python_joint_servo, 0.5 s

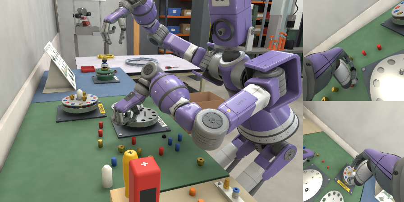R joints 150 44 -71 85 -93 97 -150, 556 -198 343, 0 0 -100, 98 20 0, 34, tips 15 22 124, 23 71 125, 6 71 125, -10 40 66. L joints 102 23 -62 107 36 -106 73, 563 42 56, 1 -1 -100, -98 -18 -1, 4, tips 18 -33 106, 18 -59 108, 7 -44 67, -10 -42 59. Torso joints 331. Base. Camera 702 799 436, -28 -90 -34, -96 29 2
right.servo_j([2.611, 0.764, -1.240, 1.477, -1.621, 1.695, -2.611])
right.gripper.move(0.034)
right.move_thumb(0.015, 0.022, 0.124)
right.move_index(0.023, 0.071, 0.125)
right.move_middle(0.006, 0.071, 0.125)
right.move_ring(-0.010, 0.040, 0.066)
left.servo_j([1.772, 0.400, -1.073, 1.866, 0.637, -1.855, 1.266])
left.gripper.move(0.004)
left.move_thumb(0.018, -0.033, 0.106)
left.move_index(0.018, -0.059, 0.108)
left.move_middle(0.007, -0.044, 0.067)
left.move_ring(-0.010, -0.042, 0.059)
torso.move(0.331)
base.move(0.000, 0.000, 0.000)

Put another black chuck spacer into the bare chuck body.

right.move_thumb(0.015, 0.021, 0.124)
right.move_index(0.024, 0.070, 0.125)
right.move_ring(-0.010, 0.040, 0.067)
left.servo_j([2.021, 0.276, -1.308, 2.016, 0.894, -1.972, 1.679])
left.gripper.move(0.000)
left.move_thumb(0.018, -0.035, 0.105)
left.move_index(0.019, -0.054, 0.106)
left.move_middle(0.007, -0.045, 0.065)
left.move_ring(-0.010, -0.042, 0.058)
